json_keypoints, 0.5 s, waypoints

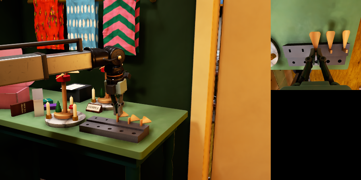R 750 -318 77, 14 0 -99, 3 -100 0, 5. Base. Camera -168 -880 426, 86 45 -24, 47 -88 0
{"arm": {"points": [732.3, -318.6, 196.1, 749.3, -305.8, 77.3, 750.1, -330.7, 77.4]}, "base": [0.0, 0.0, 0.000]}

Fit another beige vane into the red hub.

{"arm": {"points": [729.8, -217.8, 316.0, 736.5, -201.0, 196.9, 747.3, -217.9, 196.8]}, "base": [-0.2, 0.0, 0.000]}
